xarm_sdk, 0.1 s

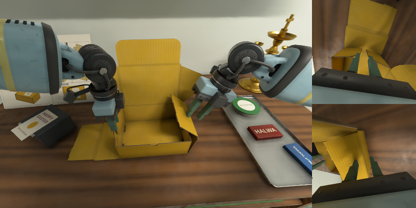R 510 -184 106, 3 40 -91, -5 -91 -40, 34. L 528 81 86, 0 1 -100, 100 -6 0, 25. Base. Head -8 41. Camera 218 -12 428, 74 -11 -66, -14 -99 0
right.set_servo_cartesian([510.0, -184.2, 106.2, -156.1, -0.2, -3.1])
right.set_gripper_position(266)
left.set_servo_cartesian([528.0, 81.1, 85.7, 179.7, -0.4, 86.8])
left.set_gripper_position(196)
base.move(0.0, 0.0, 0.0)
head.move(-8.3, 41.4)

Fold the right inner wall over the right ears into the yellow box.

right.set_servo_cartesian([510.6, -184.4, 105.3, -156.2, -0.1, -3.1])
right.set_gripper_position(267)
left.set_servo_cartesian([527.9, 81.1, 79.7, 179.7, -0.4, 86.8])
left.set_gripper_position(112)
base.move(0.0, -0.1, 0.0)
